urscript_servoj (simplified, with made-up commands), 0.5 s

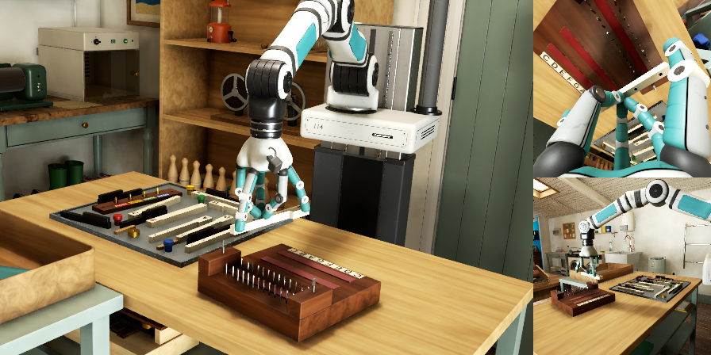R joints -7 55 59 1 66 113, 754 90 963, 0 1 -100, -28 -96 -1, 3, tips 0 -8 144, 89 -29 145, 6 8 144, -6 8 144, -90 -29 145. Torso joints 703. Base. Camera 1816 628 1358, -86 -43 -26, -46 89 5
servoj([-0.1221, 0.9576, 1.0236, 0.0162, 1.1583, 1.9675])
rq_move(251)
set_thumb([0.000, -0.008, 0.144])
set_index([0.089, -0.029, 0.145])
set_middle([0.006, 0.008, 0.144])
set_ring([-0.006, 0.008, 0.144])
set_little([-0.090, -0.029, 0.145])
set_torso([0.703])
set_base([0.000, 0.000, 0.0000])

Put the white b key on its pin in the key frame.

servoj([-0.1177, 0.9824, 1.0251, 0.0167, 1.1322, 1.9626])
rq_move(241)
set_thumb([0.000, 0.014, 0.126])
set_middle([-0.007, -0.009, 0.129])
set_ring([0.006, -0.009, 0.129])
set_little([-0.090, -0.030, 0.145])
